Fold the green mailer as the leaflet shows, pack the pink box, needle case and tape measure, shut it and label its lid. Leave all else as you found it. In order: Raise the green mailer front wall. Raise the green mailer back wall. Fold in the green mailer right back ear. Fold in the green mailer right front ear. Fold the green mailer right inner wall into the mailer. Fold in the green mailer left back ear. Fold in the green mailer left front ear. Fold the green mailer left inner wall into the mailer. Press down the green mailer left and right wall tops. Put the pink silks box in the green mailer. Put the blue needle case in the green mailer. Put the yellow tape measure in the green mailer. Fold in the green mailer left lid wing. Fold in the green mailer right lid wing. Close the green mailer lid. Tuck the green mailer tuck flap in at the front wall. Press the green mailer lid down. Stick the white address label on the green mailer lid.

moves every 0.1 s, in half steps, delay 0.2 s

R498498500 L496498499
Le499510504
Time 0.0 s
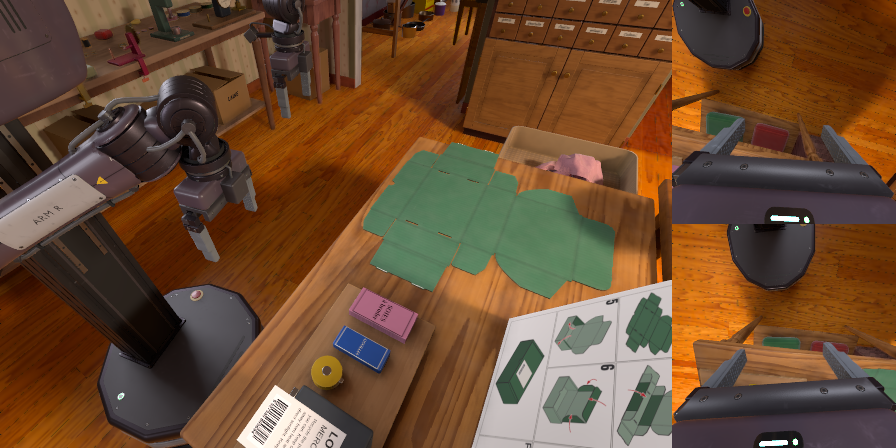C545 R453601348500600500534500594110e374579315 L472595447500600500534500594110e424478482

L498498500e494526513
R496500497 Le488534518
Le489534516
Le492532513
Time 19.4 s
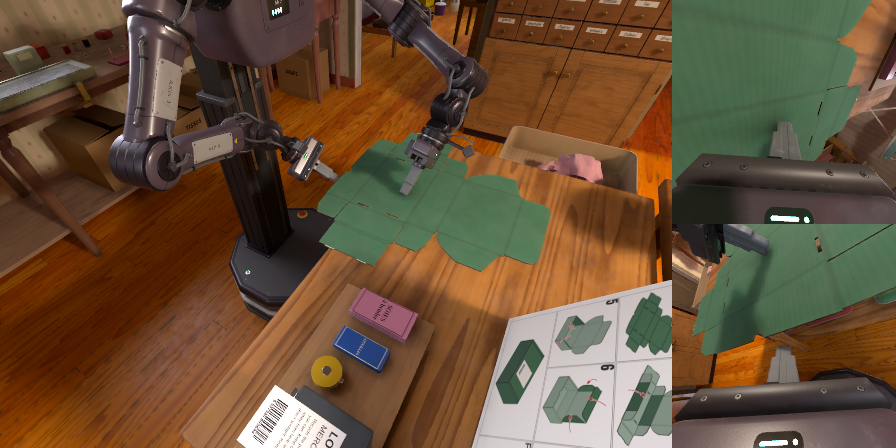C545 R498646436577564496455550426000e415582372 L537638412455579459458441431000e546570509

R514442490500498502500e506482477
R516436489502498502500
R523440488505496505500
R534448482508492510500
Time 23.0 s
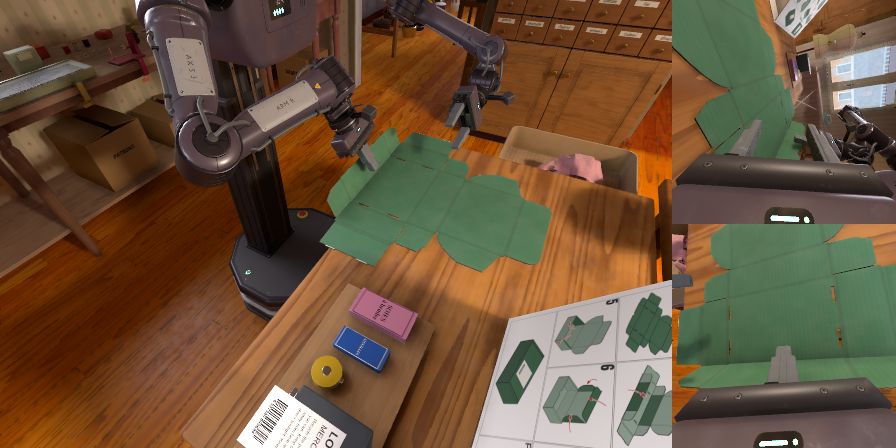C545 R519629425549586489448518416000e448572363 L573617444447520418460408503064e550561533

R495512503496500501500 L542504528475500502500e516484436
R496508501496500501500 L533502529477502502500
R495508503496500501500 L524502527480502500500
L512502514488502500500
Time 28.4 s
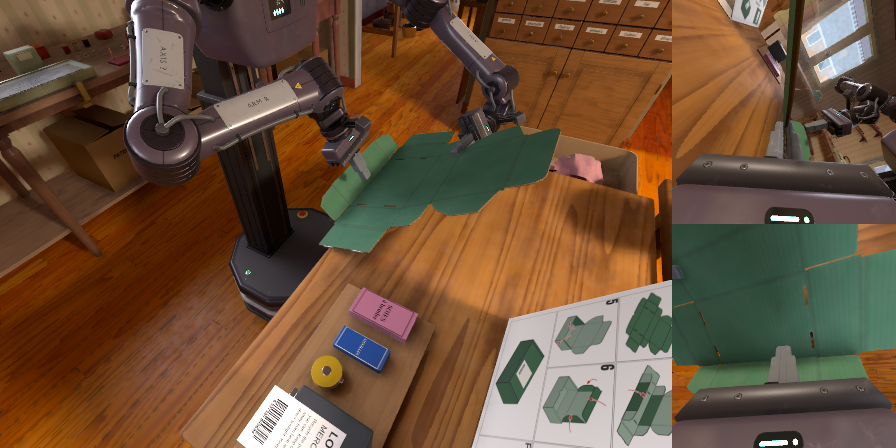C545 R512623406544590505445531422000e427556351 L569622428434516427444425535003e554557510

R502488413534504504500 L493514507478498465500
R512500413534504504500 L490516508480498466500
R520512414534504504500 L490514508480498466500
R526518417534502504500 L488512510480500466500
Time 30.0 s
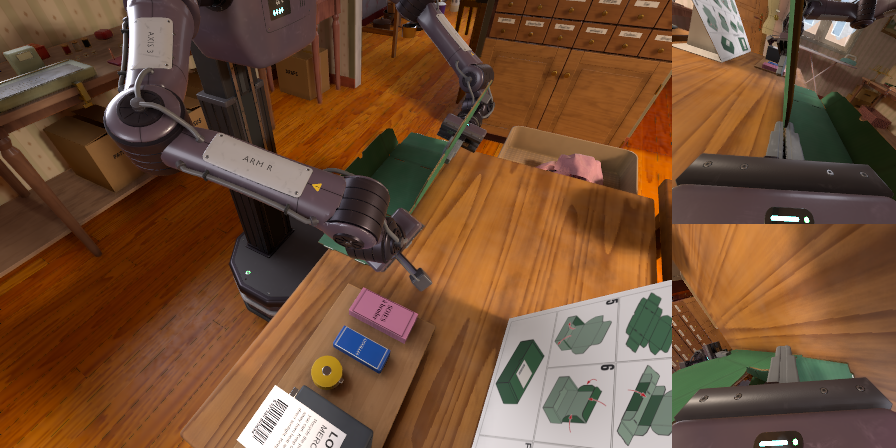C545 R531630365539572558436566460000e438554350 L564626430445523420417477550003e552559530

hold
hold
R499498504
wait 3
R510502524507500495500
R518504546514502490500
R502500553518508491500
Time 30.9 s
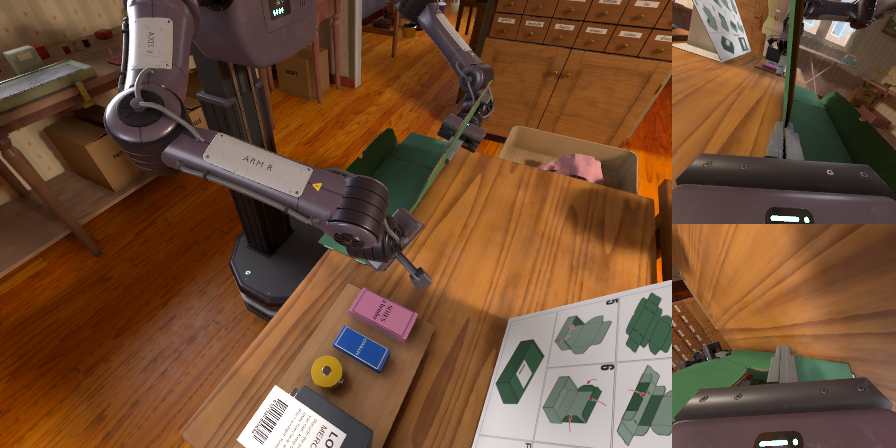C545 R532630367540570559437568462000e438555351 L564626430445523420417477550003e552559530

R478494551519514495500
R463490548516520499500
R460486550516524501500
R475488560518528501500
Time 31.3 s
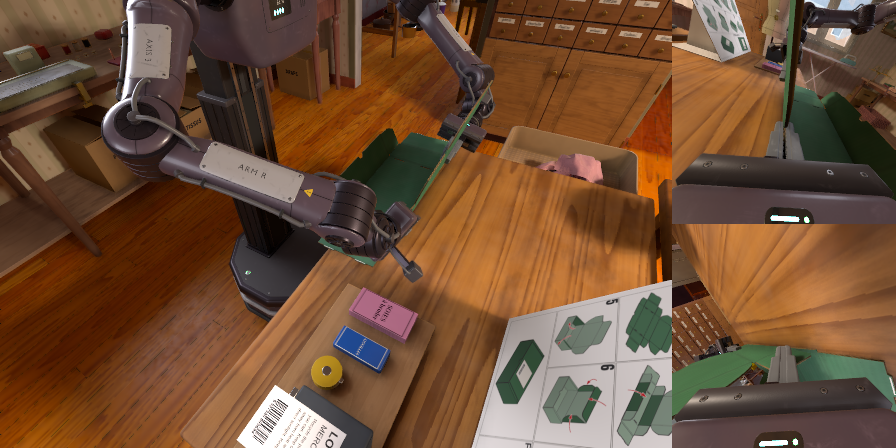C545 R530630377547561564437574476000e427559352 L564626431445523420417477550003e552559530

R492490564516528503500
R513492563515526505500
R528496556513522505500
R536500545507518503500
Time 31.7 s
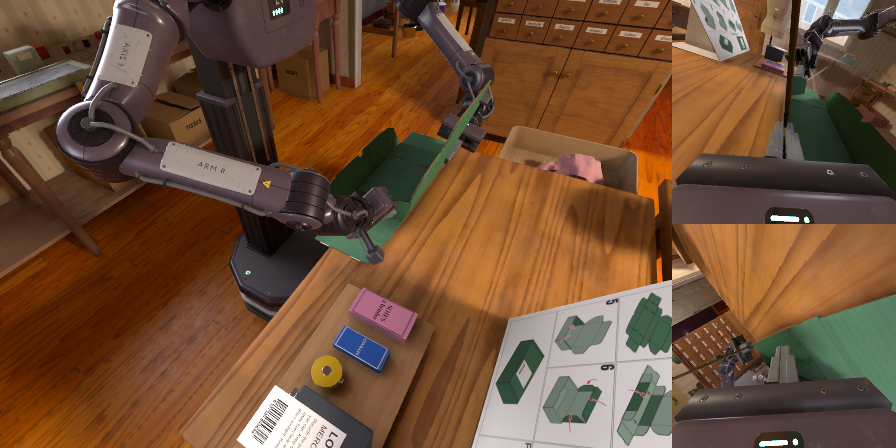C545 R526628389559555560433574498000e415561355 L564626431444523420417477551003e552559529

R533502529504516503500
R506500503502514502500
R469498478497514504500e467474492
R438494460499520504500
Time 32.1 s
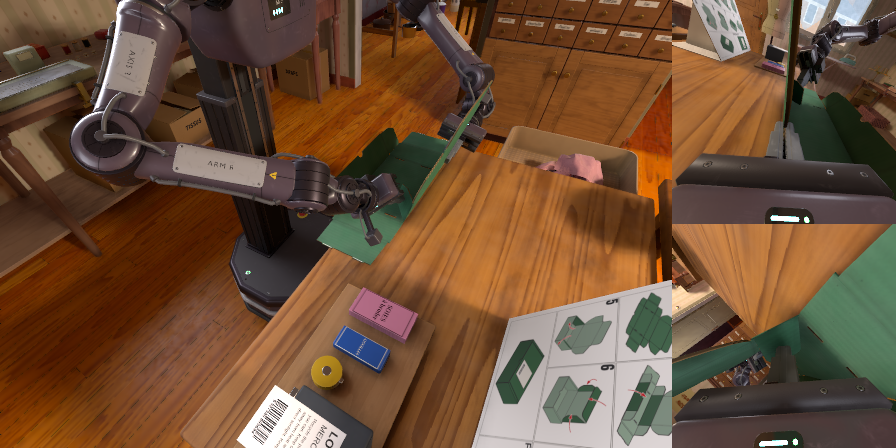C545 R533628398565553554432572512000e415565358 L564626431445523420417477550003e552559530

R419492454507526503500
R412492457514528501500
R413492464516528499500
R415494474519528497500
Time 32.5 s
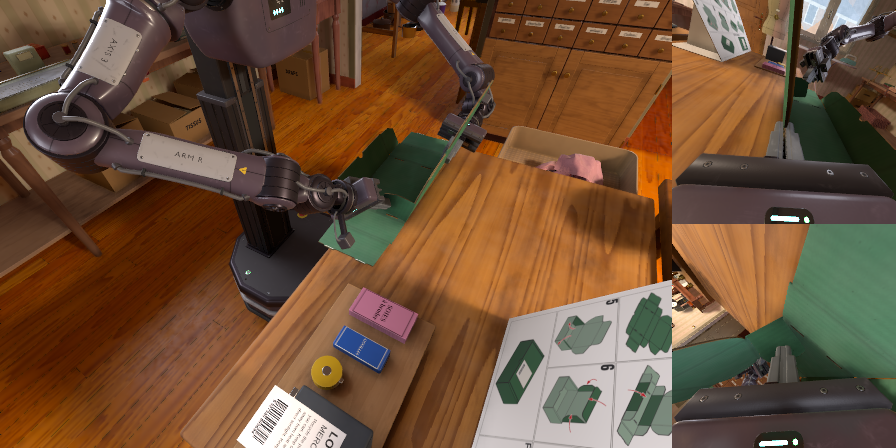C545 R519627389572554544433569526000e400551355 L564626431445523420417477550003e552559530

R417500485521528498500
R417512507521528498500
R420522528519528497500
R422526536519530497500
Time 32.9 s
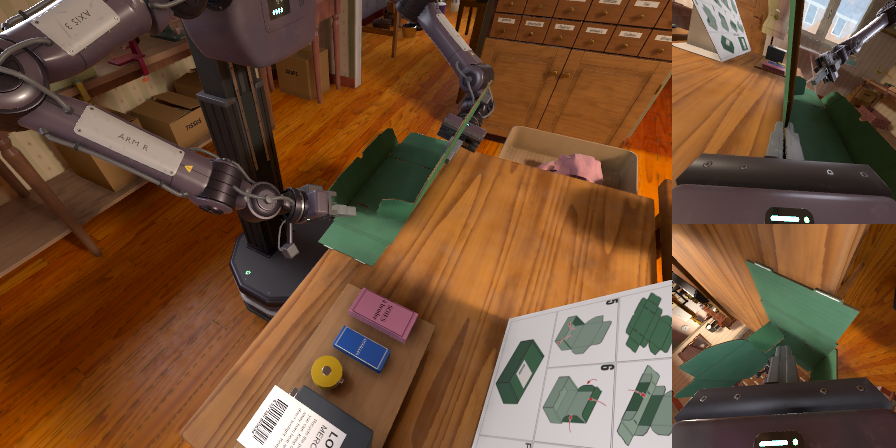C545 R498627384582547533443563552000e393535354 L564626431445523420417477550003e552559530

R431526542519530497500
R473520558516524499500
R518510568516518499500
R543494543516514501500
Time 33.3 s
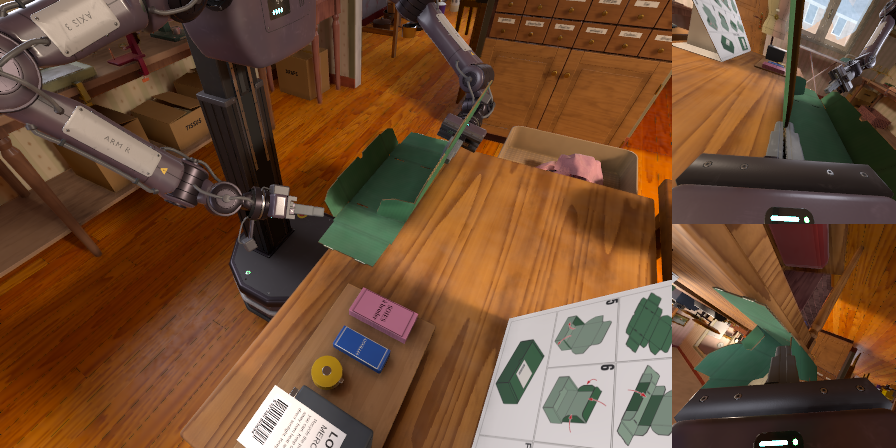C545 R485632394588542522457555572000e389539357 L564626431445523420417477550003e552559530

R550482507516510503500
R554476492516508503500
R556474492516506503500
R558474507514506503500
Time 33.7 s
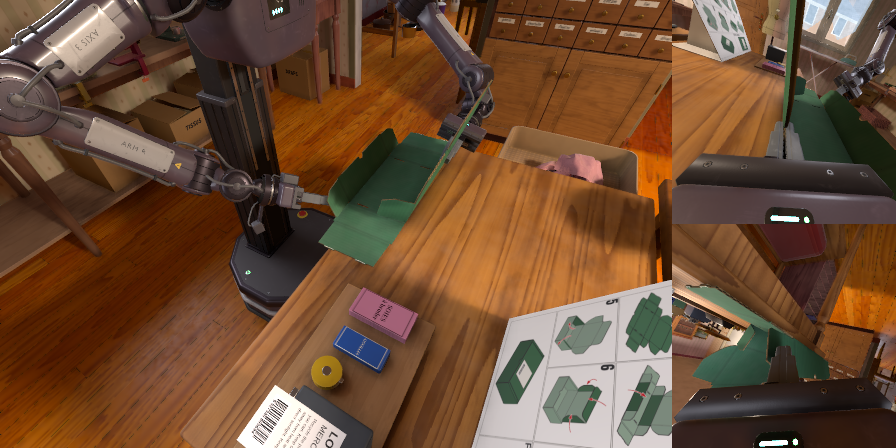C545 R496630399589541518463544582000e389546360 L564626431445523420417477550003e552559530

R555480520510504502500
R546488539506502501500
R535494551e511550516
R519500552
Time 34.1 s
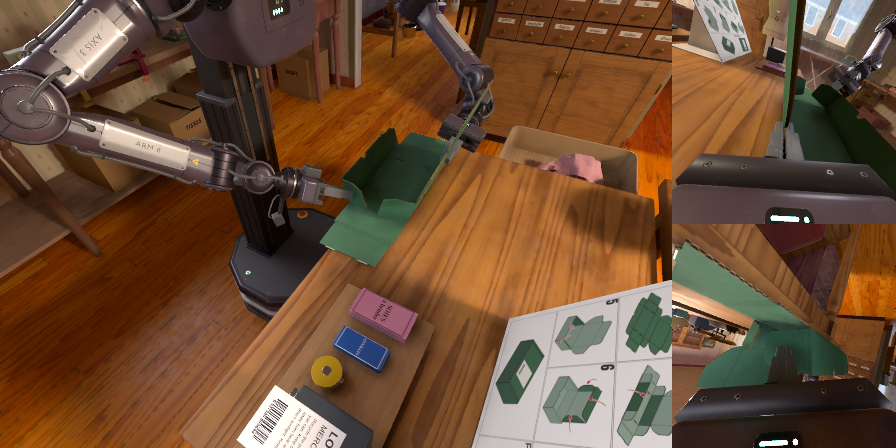C545 R507626401589541519465537586000e390554362 L564626431445523419417477550003e552559530

R508506544
R501506529
hold
hold
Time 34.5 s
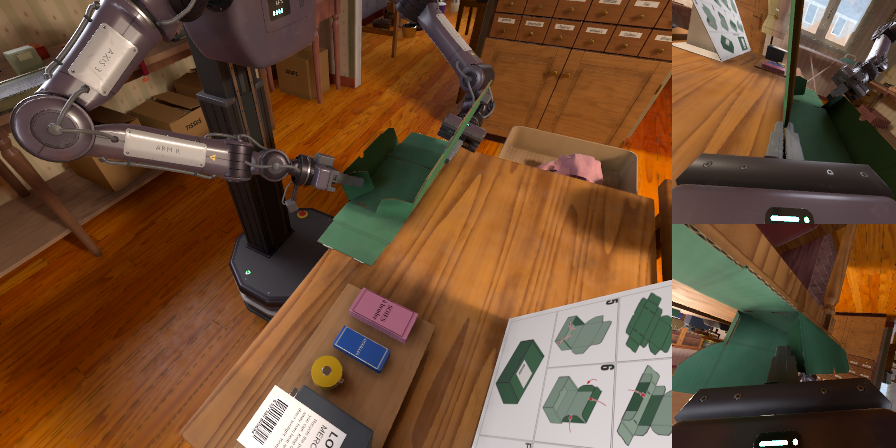C545 R511627412589541519465537586000e392561365 L564626431445524420417477551003e552559530

hold
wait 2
R498502500
hold
hold
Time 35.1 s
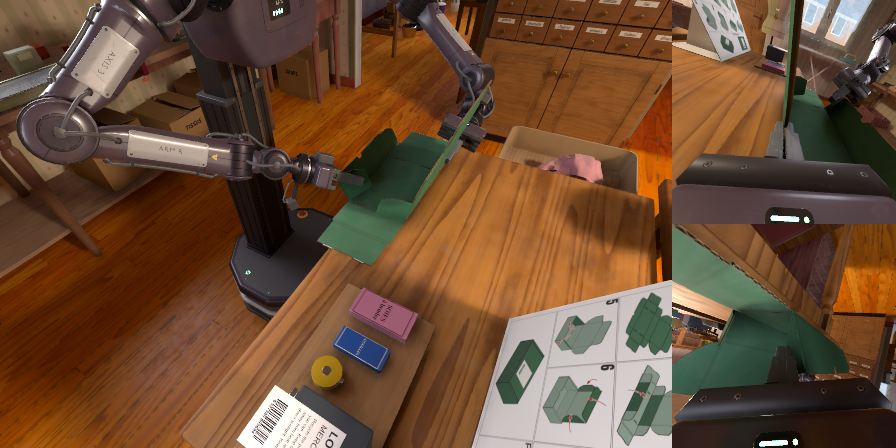C545 R511627412589541519465537586000e392561365 L564626431445524420417477551003e552559530

hold
R486496479
R467494457498500502540
R447498443495500503540
R431506442495500503540
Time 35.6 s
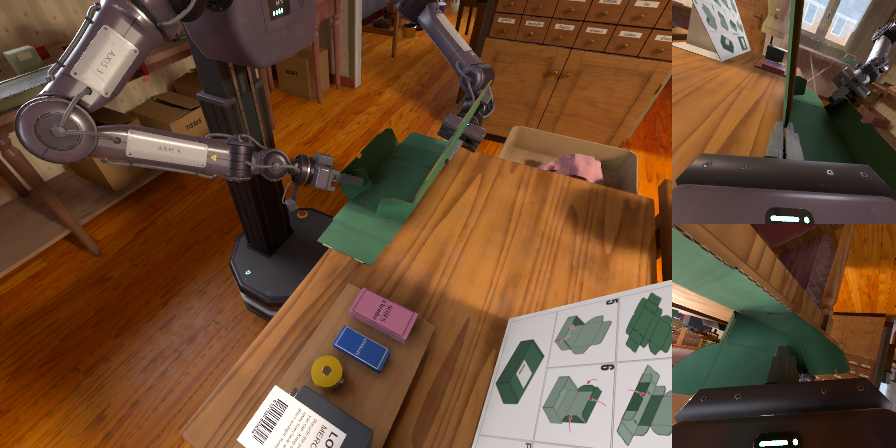C545 R507627407589541519465537586000e391556363 L564626431445524420417477551003e552559530

R418522462498500500540
R410538483500500500540
R408550491500500500540
R420558491500502500540
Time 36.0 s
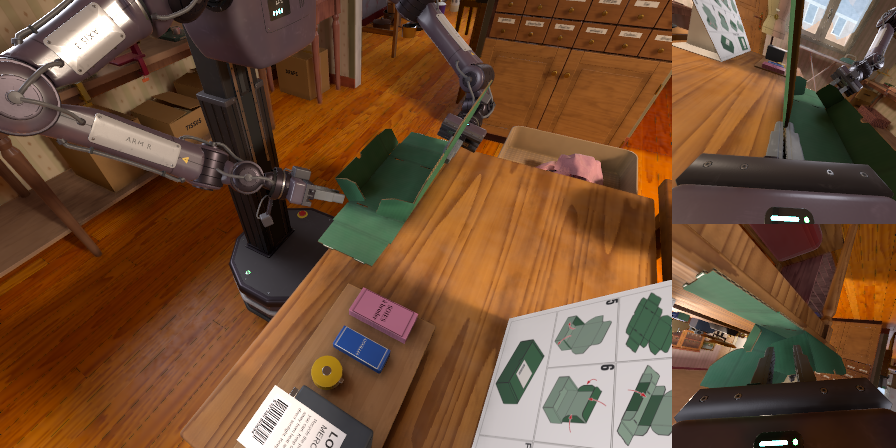C545 R492630398589543518464538585040e389543359 L564626431445523420417477550003e552559530

R459574488500502500530
R504580480
R540546469
R558502464
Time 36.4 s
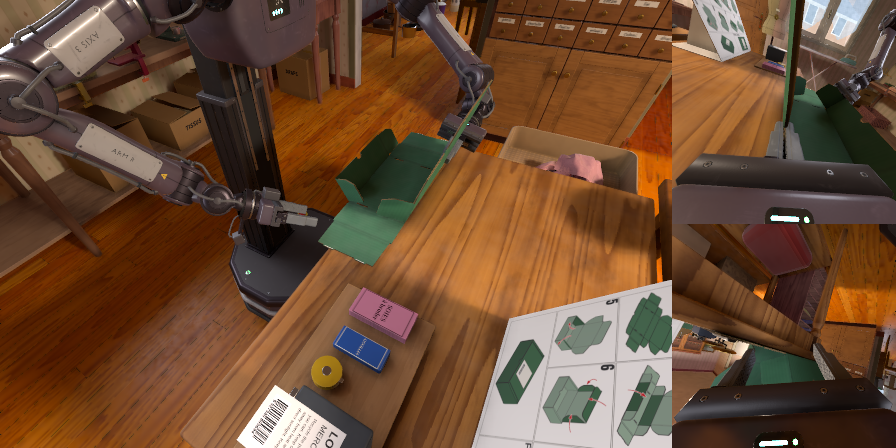C545 R480645395589543518465538586092e386551363 L564626431445523420417477550003e552559530

R546462480
R525436498
R516428513
R518432522
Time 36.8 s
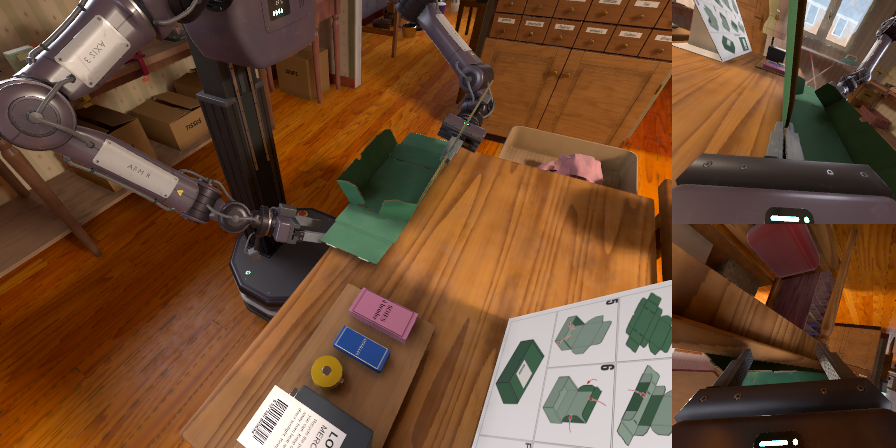C545 R489643390589543517465538586092e388549361 L565626431446523419416477550003e552559530

R520438532
R521444541498500500500
R520458544492502501500
R519470542487506502500
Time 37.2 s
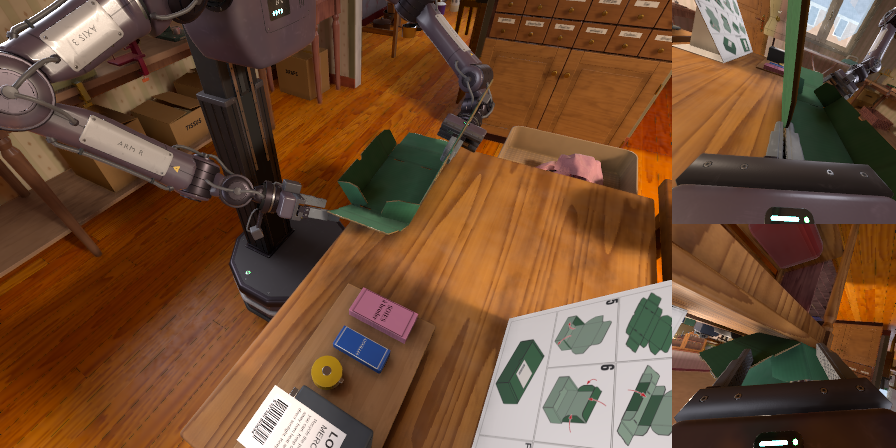C545 R493629395589543517465538586092e389541358 L564626431446523419416477550003e552560530

R524478533487508506500 L496500501497502493500
R533484520485506514500 L491500504494502487500
R540488505486504520500 L489500506490502480500
R542492494489504524500 L487500506488502477500
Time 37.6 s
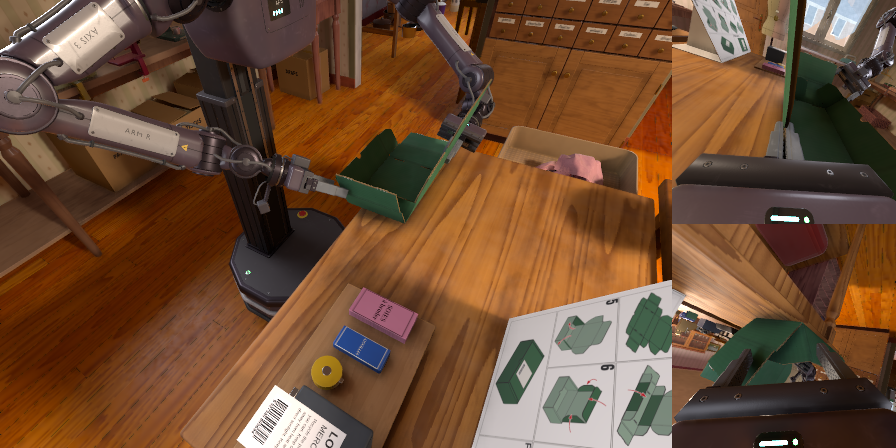C545 R499623403587548508468544584092e389547360 L564626431445523420416480551003e552559531

R540494491487502528500 L489500506490502480500
R536494494483498527500 L489500504492504486500
R524494500481494527500 L491500502495504493500
R515496505479492527500
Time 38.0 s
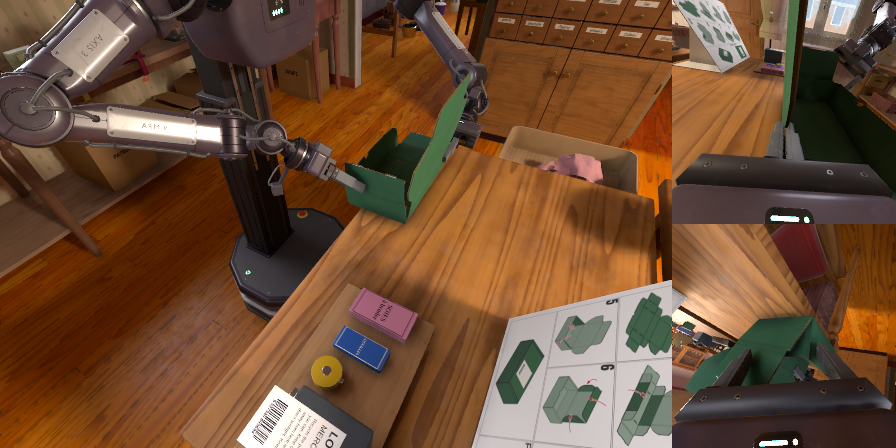C545 R508621401574567500459547578092e393554360 L562626432448524418415497553003e551559535

R513498506479486527500 L494500499500502498500
R513498508481482525500
R511500508481480523500
R510504510484476521500
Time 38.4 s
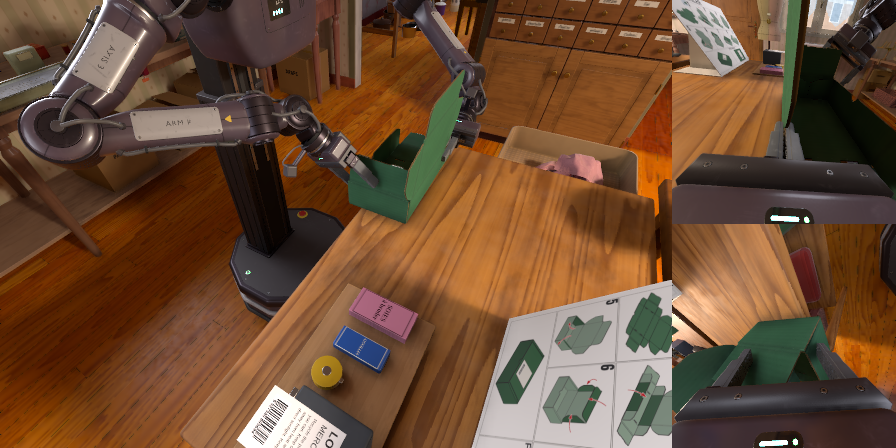C545 R511620403562579495444548567092e403565361 L562626432449524418415499553003e550559536

R512506514486472520500e582552519
R509506516488472518500e585538514
R509510518490470519500e582516499 L494500499
R509512520493468517500e576490484
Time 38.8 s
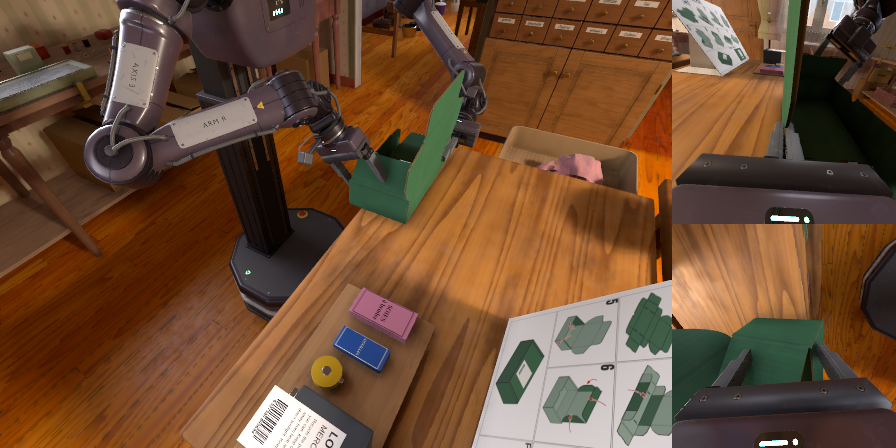C545 R514621404550587495426546549092e419576365 L562626432449524418415499553003e550559536

R507516520495466517500e569478478
R505520517497468518500e563476479
R501528508497478518500e552478485
R496534499497490516500e538482491
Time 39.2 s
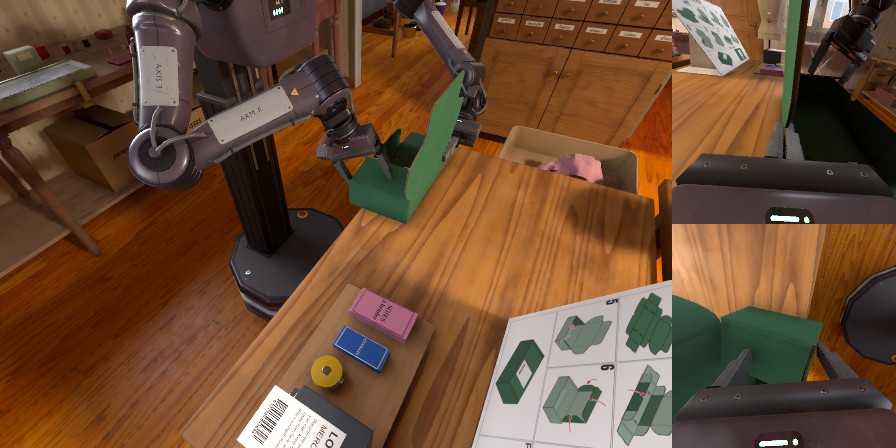C545 R516623408537593501410536523092e434572361 L562626432449524418415499553003e551558536

R494526497500496510500e517490497
Re504498501
R496510499
hold
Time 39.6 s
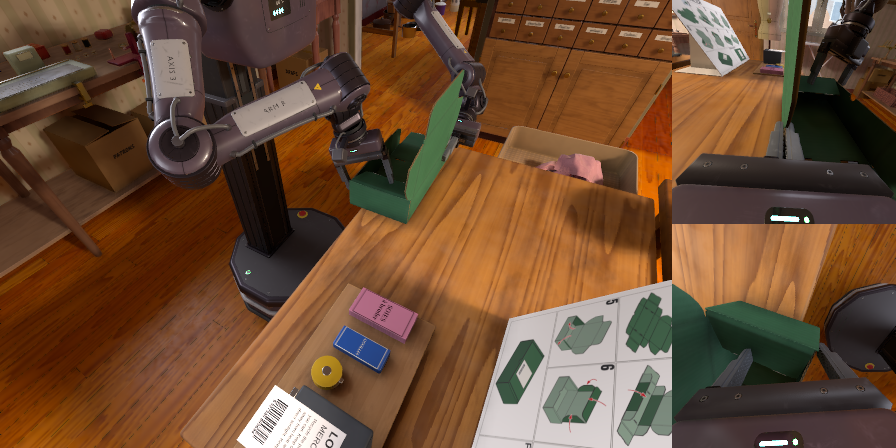C545 R516627408531595501406530518092e439570360 L562626432449524418415499553003e550558536

R496508499500500502500
R494508499496500501500e510496500
R488512498487496502500e518488493
R482516497480492500500e530482493
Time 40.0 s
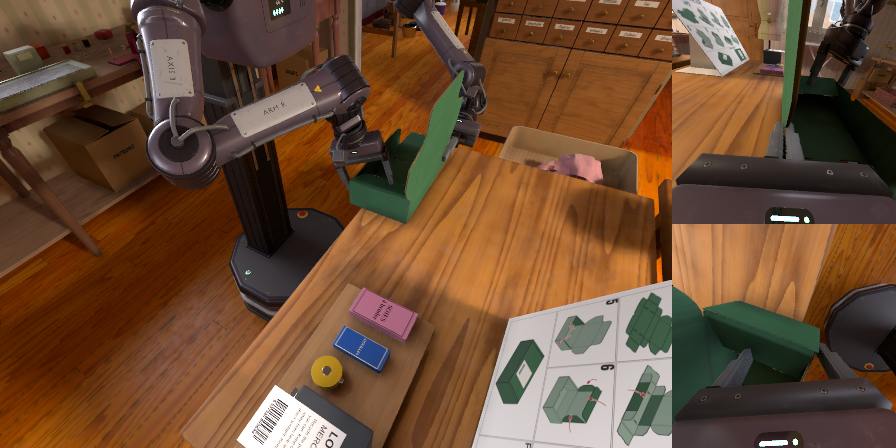C545 R516627408531595500406530518093e440569360 L562626432449524418415499553003e550558536

R477518494471488501500e547470490
R478516490471482503500e554456486
R482512488477474504500e541450485
R486508485482470507487e526454482
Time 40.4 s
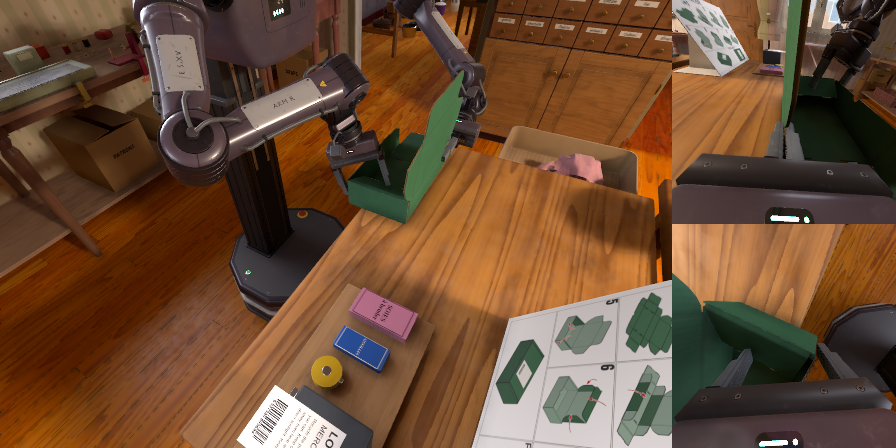C545 R513630407533593484406533502092e449563357 L562626432448524418415499553003e551559536

R491504484486468510500e520452481
R497500483486466510492e521448484
R505498483486466508500e519452487
R511498484486466508493e512470492
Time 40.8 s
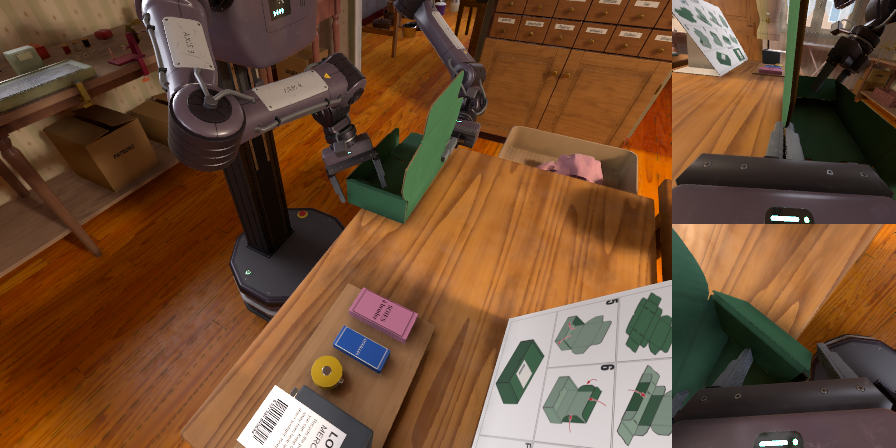C545 R512631404533592480407527474083e454552353 L561626432448524418415498553003e551558536

R515496484487466506500e505480495
R517494485487468506483
R517494487487468506500
R520496490485466505490
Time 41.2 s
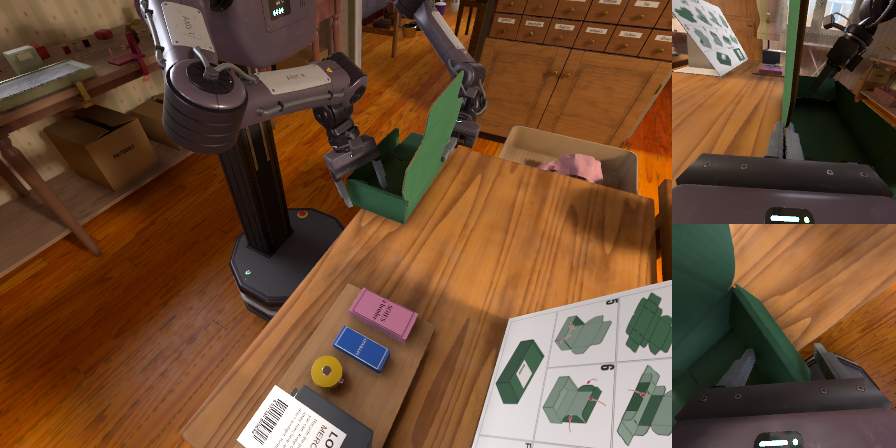C545 R515630401534592479417519447068e456546352 L562626432448524418415499553003e551559536

R520496490483466505500
R522494492483468503492
R521494496485468503500
R517496497485470503496
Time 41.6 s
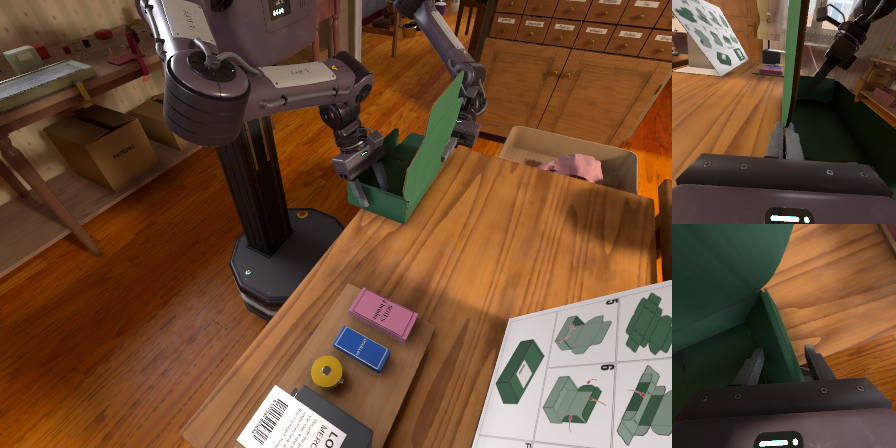C545 R519629399536590478431510428052e458543352 L562626432448524418415498553003e551559536

R513496496487476504500
R511504496491486502497
R511518494496496497500
R509528494499500496497
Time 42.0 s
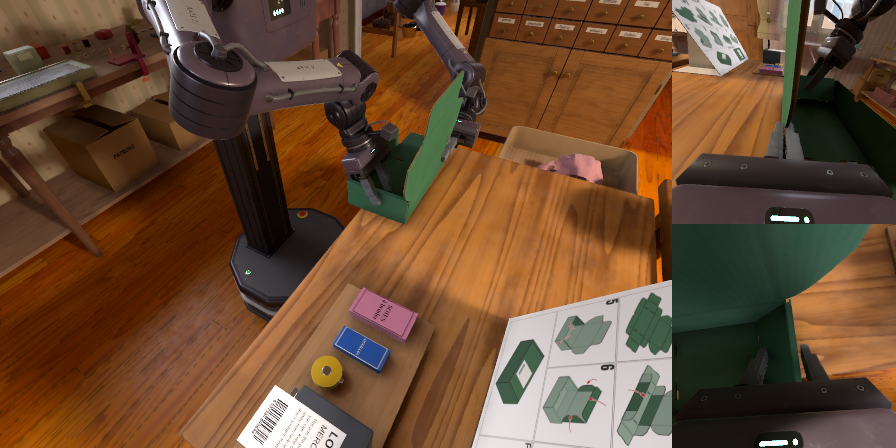C545 R523628398539589476447500415044e460542353 L562626432448524418415498553003e551559536

R505530495
R501524496500500500494
R498512498
R496502497500500500490
